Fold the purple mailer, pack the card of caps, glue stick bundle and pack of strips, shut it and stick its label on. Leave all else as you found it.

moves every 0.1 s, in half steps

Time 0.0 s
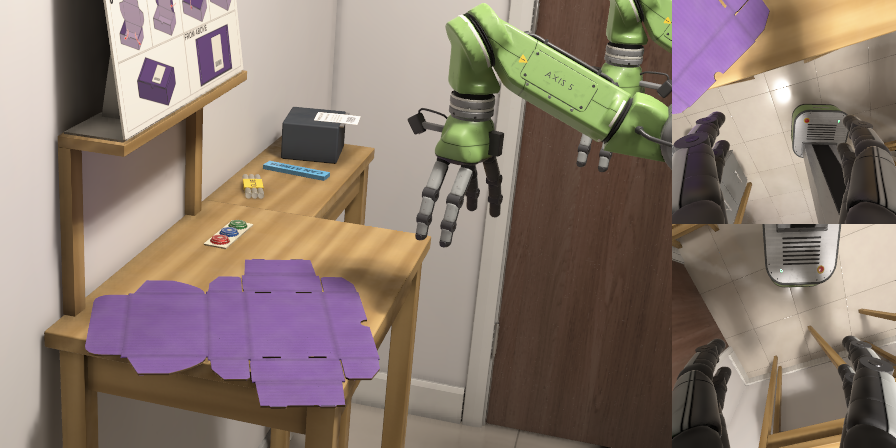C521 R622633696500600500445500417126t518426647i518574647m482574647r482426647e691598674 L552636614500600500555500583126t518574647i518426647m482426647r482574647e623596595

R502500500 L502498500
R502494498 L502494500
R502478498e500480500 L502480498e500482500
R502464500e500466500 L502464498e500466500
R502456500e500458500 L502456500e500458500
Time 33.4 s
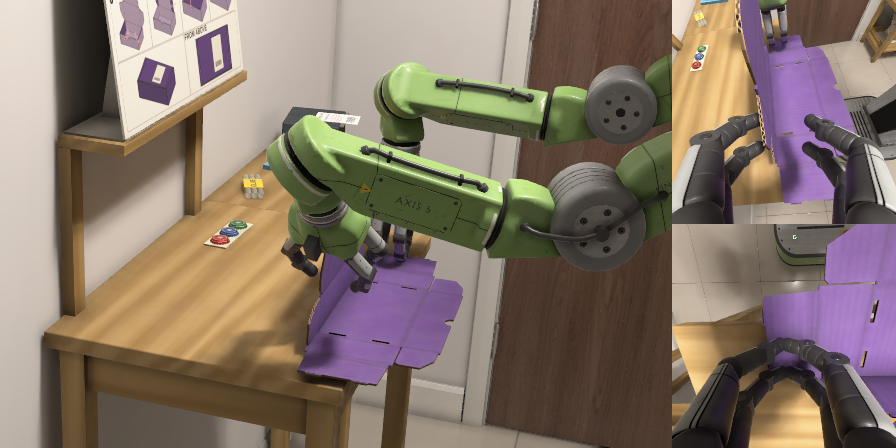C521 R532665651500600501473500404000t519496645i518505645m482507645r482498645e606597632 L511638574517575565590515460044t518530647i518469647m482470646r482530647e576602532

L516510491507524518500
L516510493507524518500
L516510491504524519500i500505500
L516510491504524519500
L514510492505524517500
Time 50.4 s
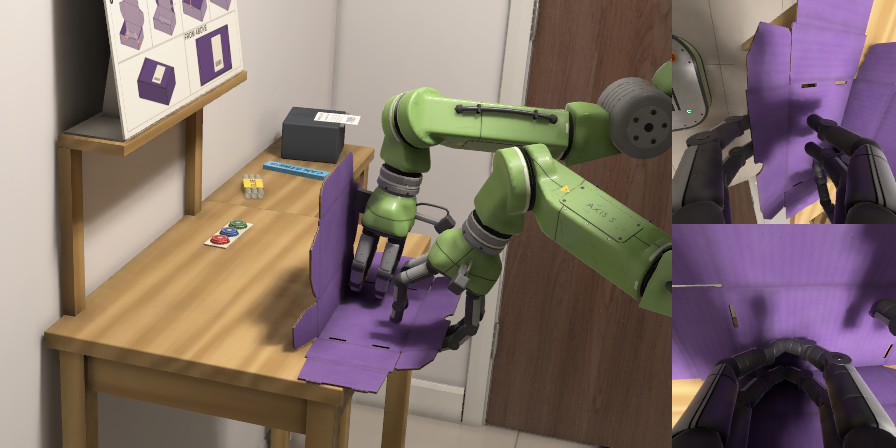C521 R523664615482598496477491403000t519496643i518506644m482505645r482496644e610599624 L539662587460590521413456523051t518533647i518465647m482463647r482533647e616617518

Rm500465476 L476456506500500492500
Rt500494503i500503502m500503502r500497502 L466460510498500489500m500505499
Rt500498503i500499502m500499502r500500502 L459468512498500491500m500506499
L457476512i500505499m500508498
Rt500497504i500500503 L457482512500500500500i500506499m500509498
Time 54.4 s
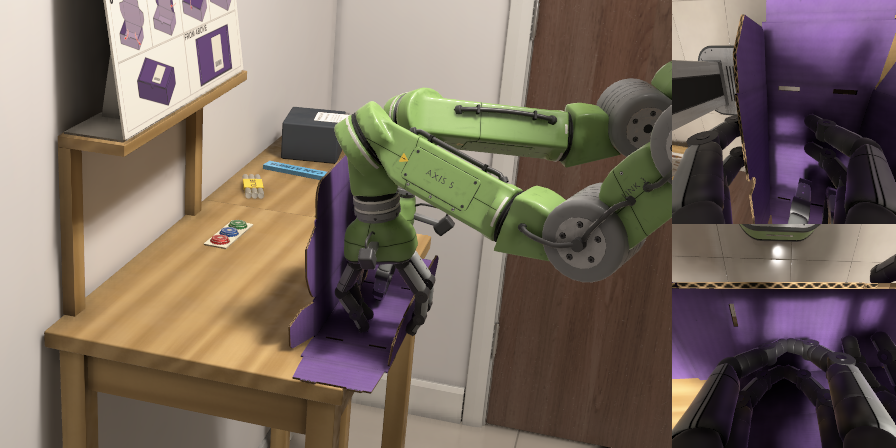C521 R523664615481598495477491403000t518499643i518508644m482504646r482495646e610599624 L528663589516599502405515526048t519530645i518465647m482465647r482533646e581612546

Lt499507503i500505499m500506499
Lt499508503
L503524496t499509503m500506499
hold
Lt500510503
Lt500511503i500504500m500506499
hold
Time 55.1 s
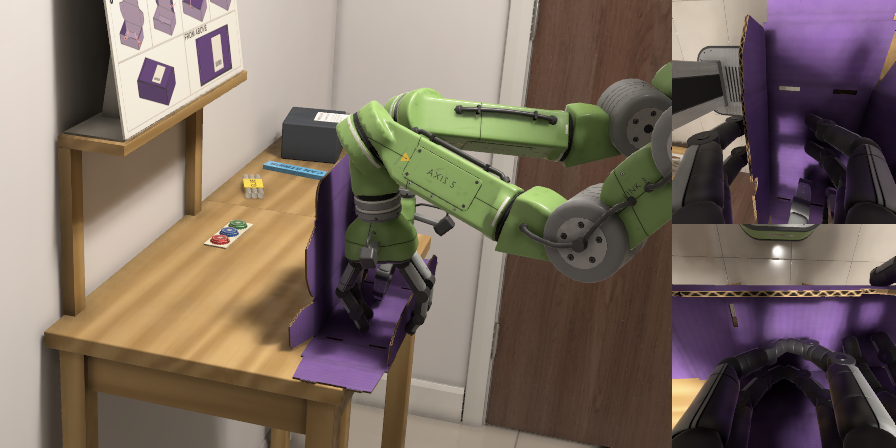C521 R523664615481598495477491403000t518499643i518508644m482504646r482495646e610600624 L528663589516599501405515526047t519530646i518467647m482467647r482533647e581612546

Lt499512503
hold
R509518506496500499500t500518490i500469482m500466476r500534476 Lt499513502
R515484517490500498500t500507497i500482493m500481489r500519489 Lt500514502
R520462534482498499500t500494502i500498500m500501498r500501498
R519456549471498501500t500490503i500504502m500508500r500493500 L505522497t500516503
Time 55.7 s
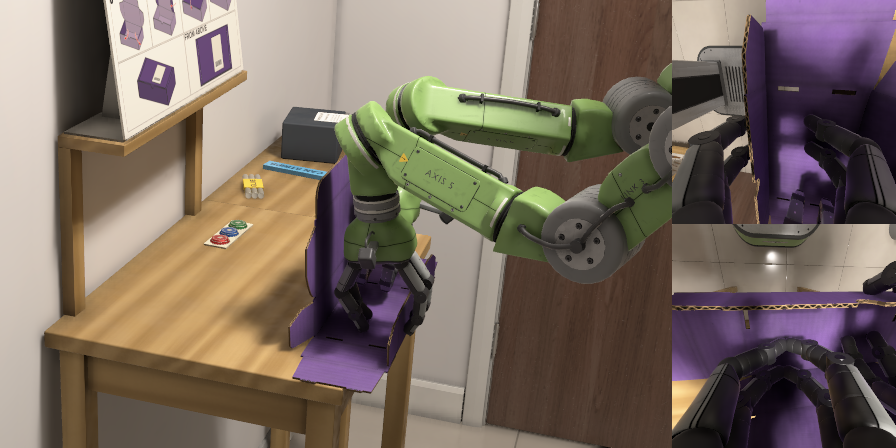C521 R525660618482598488477484404000t518496644i518508645m482505646r482494646e613599626 L528663589516599501405515526046t518529645i518467647m482467647r482533646e581612546

R525472558465498499500t500500502i500498501m500499500r500502500 Lt500517503i500503499
R527484562464498497500t500501502m500497501r500503501 L505520497502500492500t500517503i500503499
R526494566464498495500t500504501m500496501r500504501 Lt499517503
R523500568464500495500t500501500i500499500m500499500r500501500 L503522496t499517503
R530504565467500494500t500509496i500489495m500488494r500512494 Lm500503500
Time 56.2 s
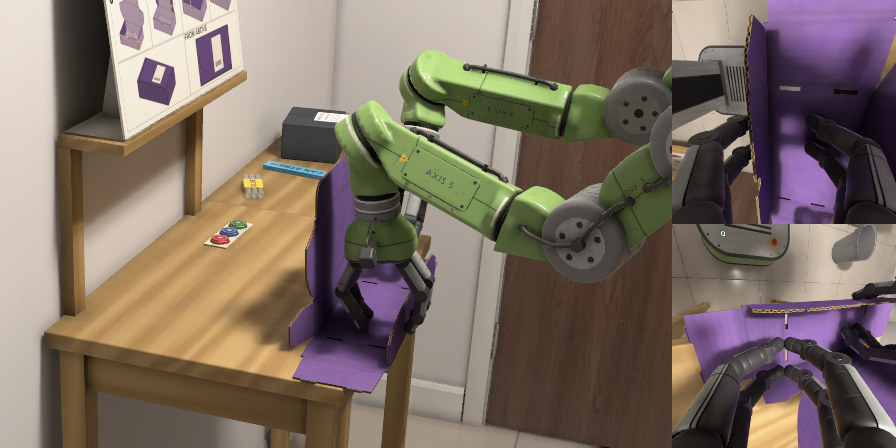C521 R533656634485589456477454414000t518494647i518508647m482507648r482493648e613596633 L528663589517599501405516526046t518530646i518468646m482468646r482533647e581612546

R540506559467500494500t500518490i500475487m500475485r500525485 L503522496i500502500
R552510547467500492500t500520489i500472484m500471483r500529483 Li500501500
R570516528468500488500t500513494i500482491m500481491r500519491 Lt500518503
R581520504472502484500t500505498i500493497m500492497r500508497 Lm500503499
R584522476479502484500t500502499i500497499m500496498r500504498
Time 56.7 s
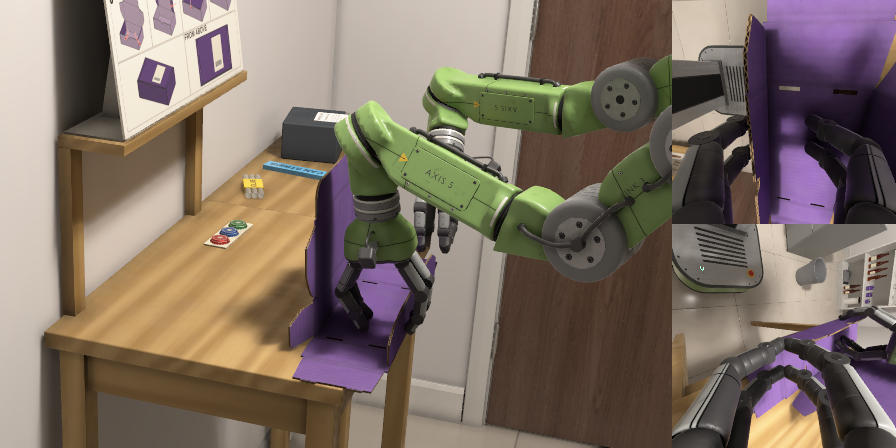C521 R550658644491573432471433432000t518495647i518506646m482505647r482495647e613594640 L528663589517599501405516526046t519530646i518468647m482468647r482533647e581612546

R568524446481500484500t500502498 Lt499519503
R538522422483500482500t500502498m500496497r500504497
R512518429489500486500 Li500501499
R501510464i500497498r500504498
Rm500496498
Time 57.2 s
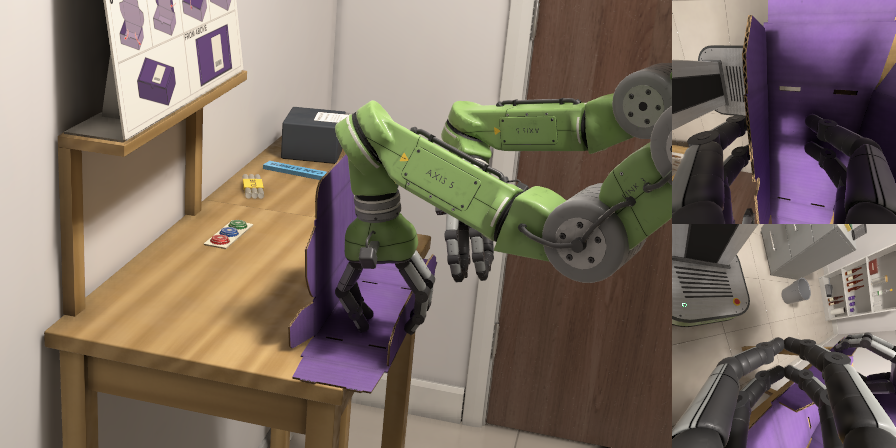C521 R560662629498565424463429441000t518494646i518507646m482506646r482494646e619595635 L528663589516599501405515526047t518530646i518467646m482467646r482533647e581612546

R496502499 Li500501500m500503500
hold
R485500505501500504500t500502499
R464498517504500513500 Li500501500
R446496526506500522500 Lm500503499
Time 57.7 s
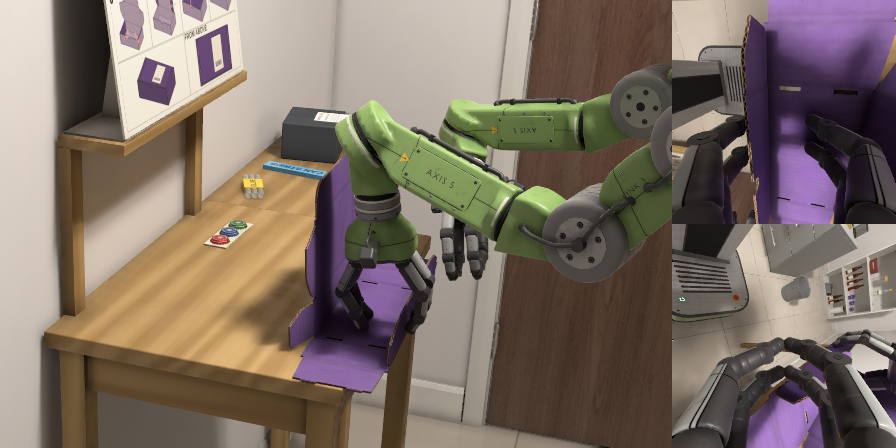C521 R557662631496565424466428440000t518494646i518507646m482506646r482494646e618596635 L528663589516599501405515526048t518531646i518467646m482467647r482533647e581612546

R436496524509502528500 Lt500519502
R428496516509502528500
R420496511508500524500
R424498504505500515500r500503499 Li500499500m500501500
R438500492m500497499 Lm500500501
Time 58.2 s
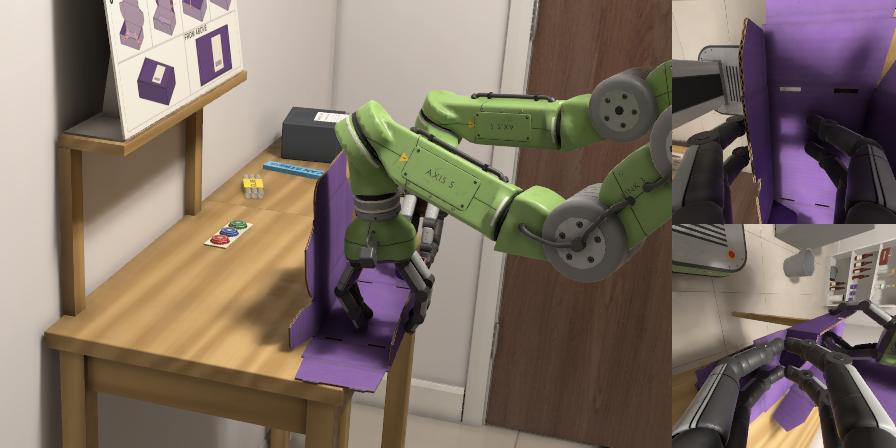C521 R538661635481567428482426436000t518494646i518507646m482506646r482493646e611598639 L528663589516599501405515526048t519532646i518467646m482468646r482533647e581612546

R457502479504502501500r500503498
R472504464506502499500
R486506455511502498500 Lt499517503m500500499
R496508448517502495500 Lm500500499
R505508454517500495500 Li500501500
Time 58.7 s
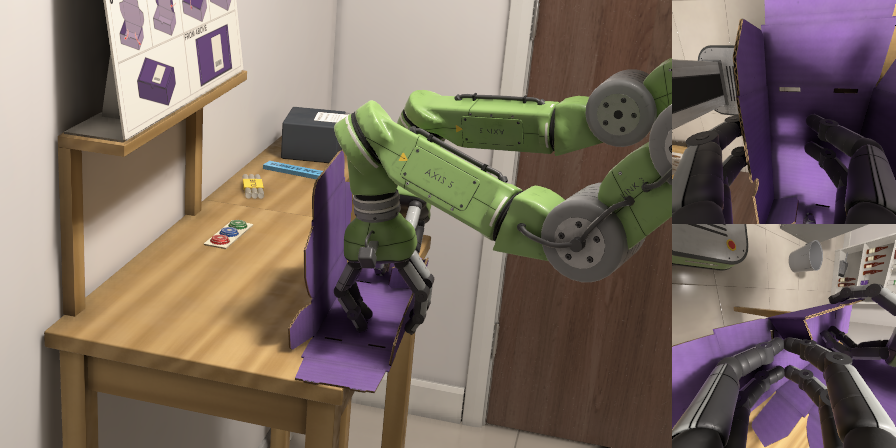C521 R531662626482573434481431430000t518494646i518507646m482506646r482493646e610599635 L528663589516599501405515526050t519532646i518466646m482467647r482533647e581612546

R508504467513500496500 Lm500501500
R511502476509500498500
R512500480507500497500 Li500502500m500502500
R509500485 Lt499516503i500503500
R503498493502500498500t500507497i500491497m500491496r500509496
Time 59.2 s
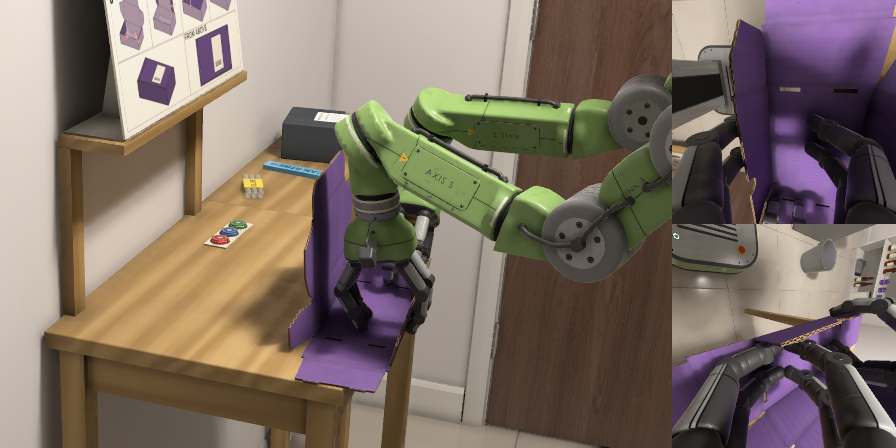C521 R535662620483579440479438424000t518494646i518507646m482506646r482493646e616599631 L528663589516599501405515526051t518532646i518465647m482465647r482533647e581612546

R503498515496500501500t500515493i500481490m500480489r500520490 Li500504500m500503500
R506500544483500505500t500522487i500471481m500470480r500531481
R507500569476500506500t500524485i500467478m500467477r500534478 Li500505500m500504500
R509498581478500506500t500521487i500470481m500470480r500530481 Lm500504499
R508498565485500503500t500522487i500469480m500468479r500531480 Lt499515503m500504499
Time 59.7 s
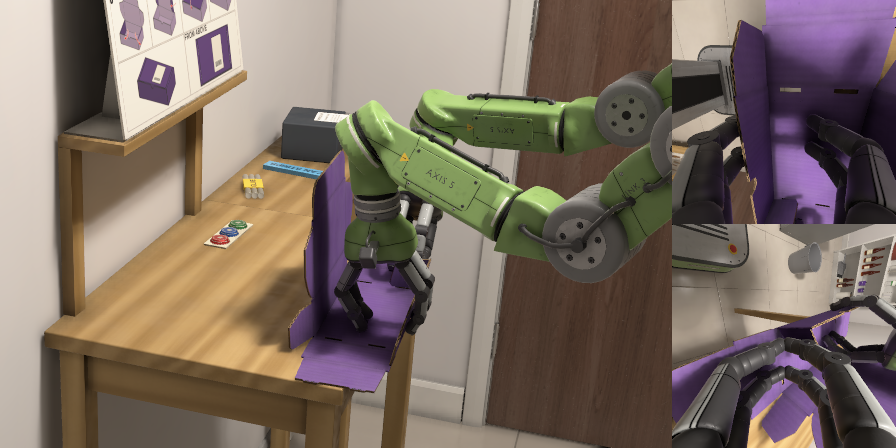C521 R537661632480569430482428434000t518496645i518506645m482505645r482496645e612599637 L528663589516599501405515526050t518532646i518466647m482466647r482533647e581612546

R502500531t500524485i500466477m500465476r500534477 Li500505499m500504499
Rt500525484i500464475m500464474r500535475
Rt500526484m500463475r500536475 L505520495t500515503
hold
R498500500500500500500t501522486i500468479m500467478r500532478
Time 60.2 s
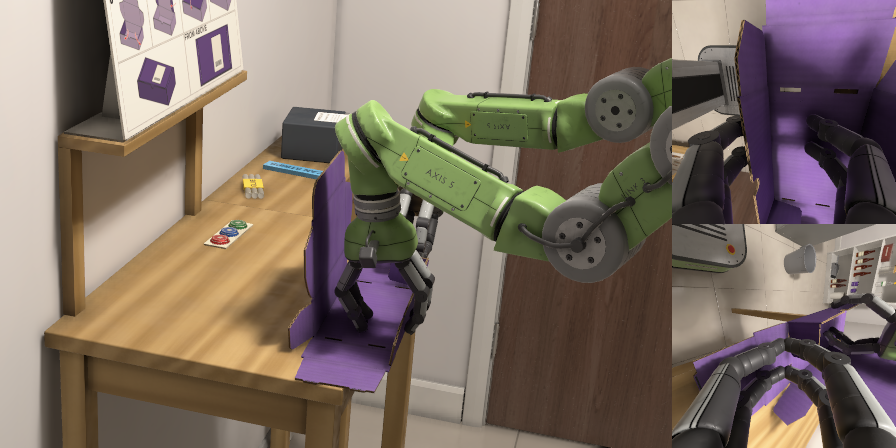C521 R537661636480567428482426435000t518497645i518506645m482505646r482495645e611598639 L528663589516599501405515526049t518532646i518467647m482468646r482533647e581612546

R498500502t501516490i500476486m500476485r500524485 L503522496t500514502
R492498531t500509495i500486493m500485492r500515492
R481498566t500502498i500496498m500495497r500504497 Lt499514502
R454498570t500500499i500499500m500498499r500501499 Lt499513502
R425498553t500500499 Li500503499m500502500
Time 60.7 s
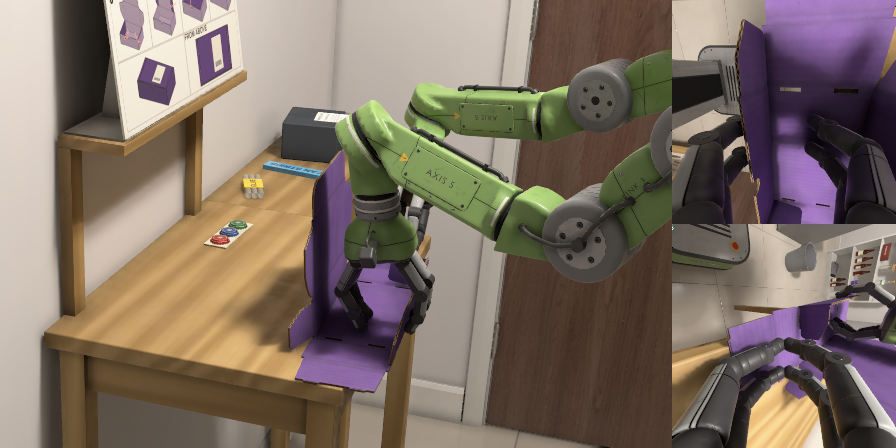C521 R533660646480566428482425436000t518494646i518507646m482506646r482494646e603596647 L528663589516599501405515526048t518532646i518467647m482468646r482533647e581612546

R407500537i500499499m500498498
R403500526504500501500
R404502510507500507500
R410504491509502516500i500498499
R437508465512504523500t500502499m500497499
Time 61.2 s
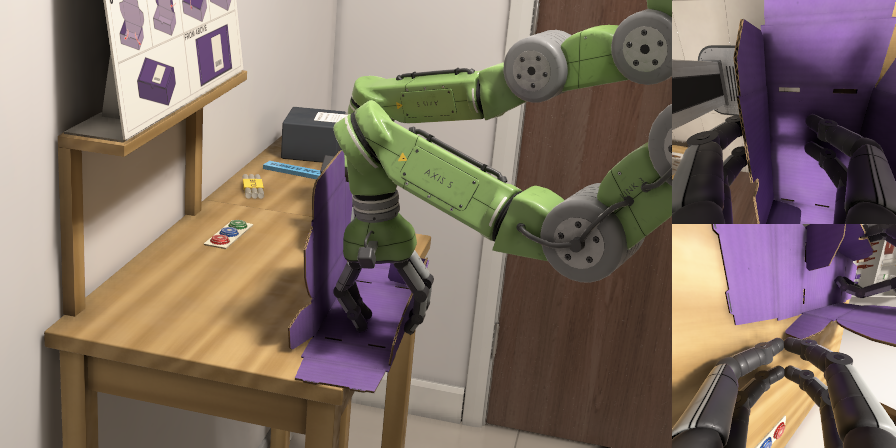C521 R508660652478567429486426434000t518494645i518507645m482507645r482493646e582590657 L528663589516599501405516526048t518531646i518467646m482467647r482533647e581612546

R472508444515502527500t500495501i500505502m500506502r500495501 Lm500502500
R516506450511502518500t500499501i500501502m500502502r500499501
R552502475504502503500m500501501
R572500487494500489500i500497500m500498500
R582502485485498481500t500500499i500497498m500498498r500501499
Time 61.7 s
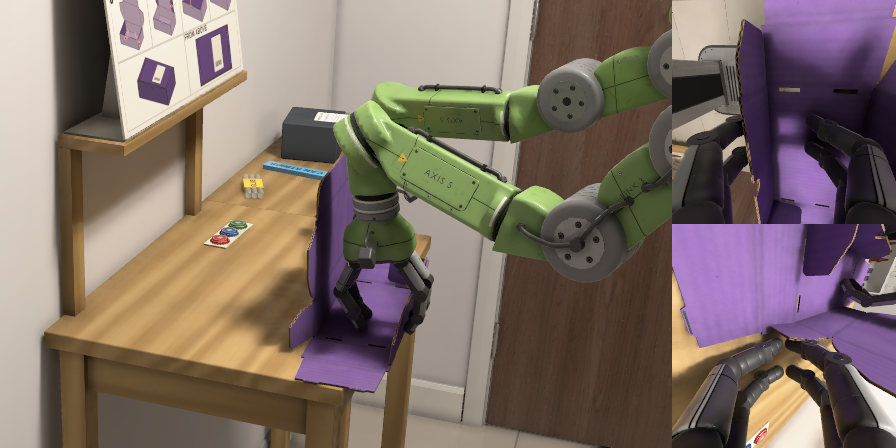C521 R514661643471569433492429430000t518492646i518509647m482509647r482492647e596598647 L528663589517599501405516526048t518531646i518467646m482468647r482533647e581612546

R580502475486498479500t500510494i500482490m500483491r500516491 Lt500514503m500501499
R576500466490498480500t500520488i500470481m500470481r500529481
R561500461494500487500t500523485i500468477m500467477r500532477
R541500459497500493500t500516491i500477486m500477486r500523486 Li500504500
R519502457501498496500t500509496i500487493m500487493r500514493 Lm500501500
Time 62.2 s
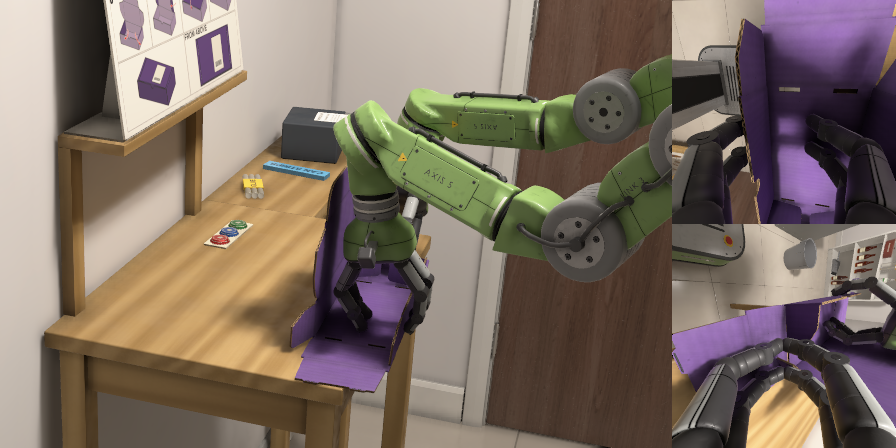C521 R532661635479567429482426435000t518494644i518504644m482504644r482495644e608600640 L528663589517599501405516526048t519531646i518467646m482467646r482533647e581612546

R499504455507498497500t500501499i500497498m500497498r500504498
R483508454513498496500t500498500i500502500m500502500r500499500 Li500503500
R474508456518500493500t500498500m500502500r500499500
R470506468515500495500r500499500
R469502482511500496500t500502499i500497499m500497499r500503499
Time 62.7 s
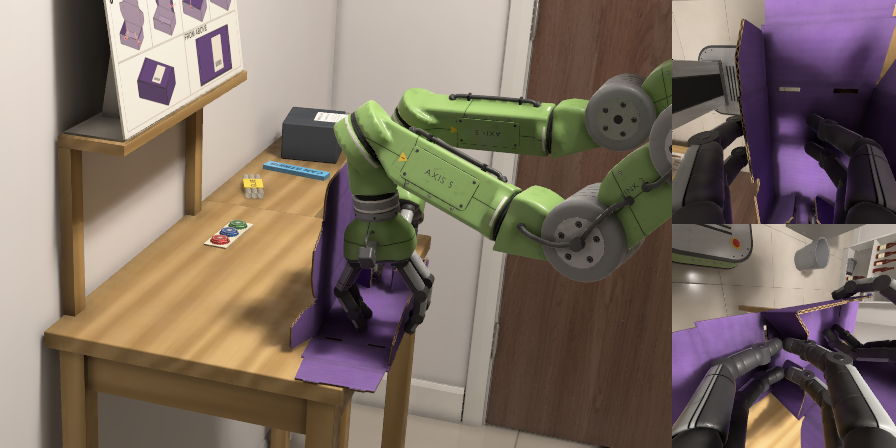C521 R528662624483576437480435427000t518491645i518506645m482507645r482492645e608600635 L528663589517599501405516526048t519531646i518467647m482467646r482533647e581612546

R469502490507500497500t500513493i500482490m500482490r500518490
R471502492506500499500t500522487i500471480m500470480r500530479
R481500494504500499500t500521487i500471479m500471479r500529479 Lm500501501
R492492498t500518490i500475484m500475484r500525484
R502472498506500501500t500514493i500480489m500480489r500521489 Lt499514503
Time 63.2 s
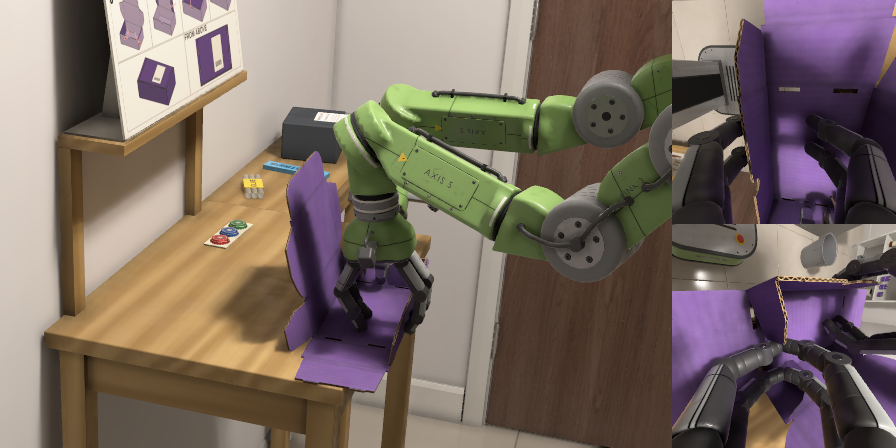C521 R523662623484579440479438424000t518494644i518504643m482504643r482495643e604599635 L528663589517599501405516526048t519531646i518467647m482467647r482533647e581612546

R511450496509500506500t500509497i500487495m500487495r500513495 Lm500501500
R514438501507500505500t500510496i500485494m500485494r500515494 Li500503499
R515438509503500505500t500514494i500481490m500481491r500520490
R506458509t500515493i500479489m500479489r500521489 Li500504499m500502499
Rt500516492i500478487m500478488r500523487
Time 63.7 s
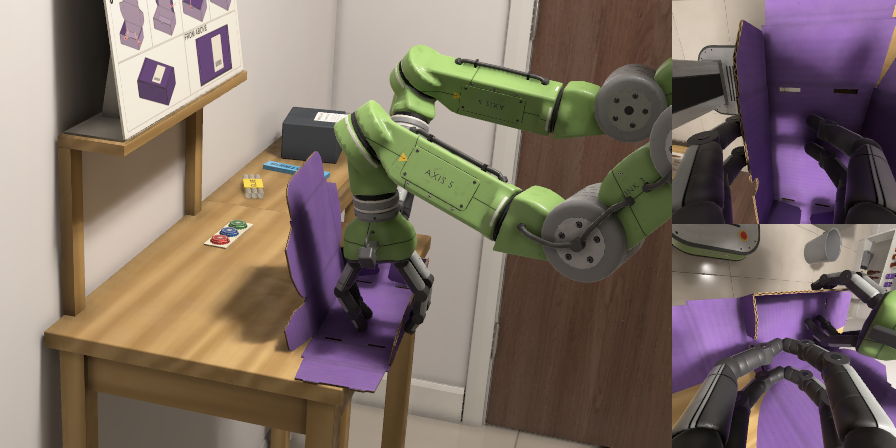C521 R526648624480581445482441421000t518494645i518504645m482505644r482494645e611596633 L528663589516599501405515526049t518531646i518467647m482467647r482533647e581612546

R498500502t500517491i500477486m500477486r500524486
Ri500475485m500476485r500525485
Rt500519490i500474484m500474485r500527485
Rt500517490i500476485m500476485r500525485
R496502499t500510494i500485492m500485492r500515492
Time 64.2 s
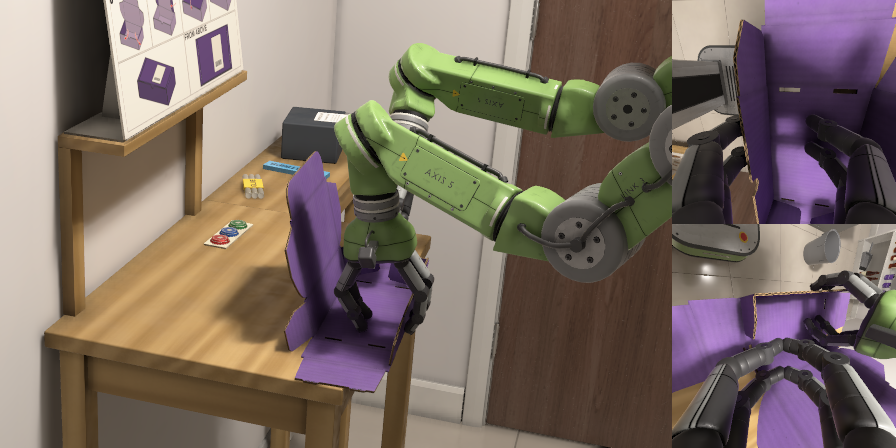C521 R526648624480581444481441421000t518494645i518504645m482505644r482495645e610596633 L528663589516599501405515526049t518531646i518467647m482467647r482533647e581612546

R494502499t500503498i500495497m500495497r500505497 Li500504499
Rt500499500i500501500m500501500r500499500
Rt500499500
hold
hold
R510488541486496499500t500505498i500493497m500493497r500507497 Lm500502499
